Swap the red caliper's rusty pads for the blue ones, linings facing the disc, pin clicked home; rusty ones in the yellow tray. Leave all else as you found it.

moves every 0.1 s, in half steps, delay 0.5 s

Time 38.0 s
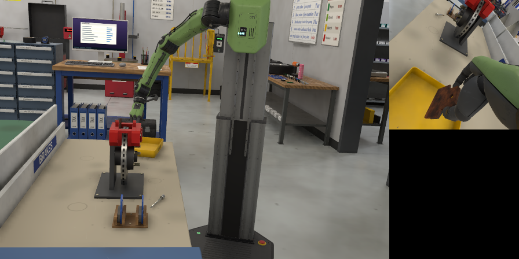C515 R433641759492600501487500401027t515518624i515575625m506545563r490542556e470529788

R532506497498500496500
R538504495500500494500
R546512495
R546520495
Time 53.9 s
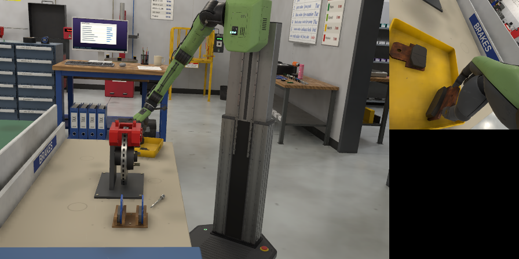C515 R432651788485598511441500420028t516517624i515574625m506545563r490543555e488541806

R531534479500500500500
R524538483502500502500
R520538486502500502500
R514532490502498502500
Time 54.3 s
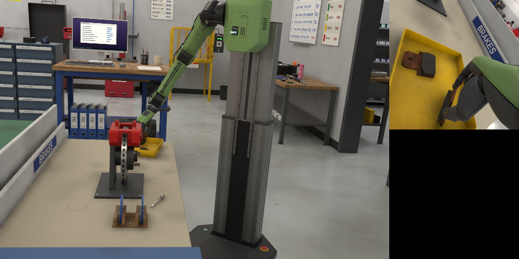C515 R439653782488599509441500420028t515517624i515574625m506545563r490543555e492542806

R510526492502498502500
R504514496
hold
hold
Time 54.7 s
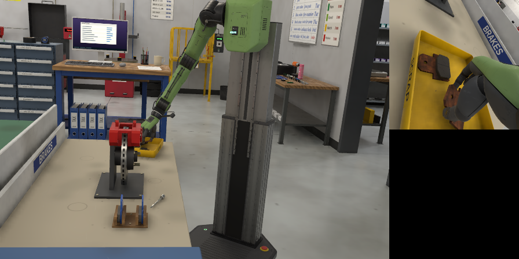C515 R445660779487599510440500420028t515517624i515574625m506545563r490543555e496547802

Rt501515498i502486498
R500498500t500505499i500495499
Rt500499500i500501500
R500498500t500498500i500502500
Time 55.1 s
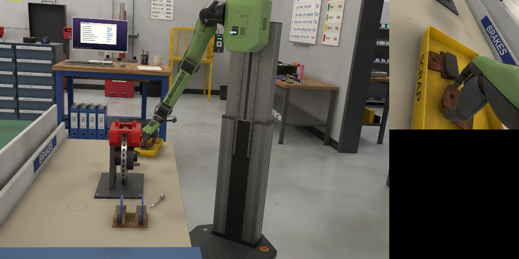C515 R446665778485598510441500419028t515517624i515574625m506545563r490543555e498552797

Rt500497500i500503500
R500494500t500496500i500504500
R500470500496500494500t500492500i500509500m500499505r500498504
R498442502494500490500t500494500m500500506r500497506
R496426504490500486500i500505500m500500506r500498508
R494420500490500484500t500499500m500500506
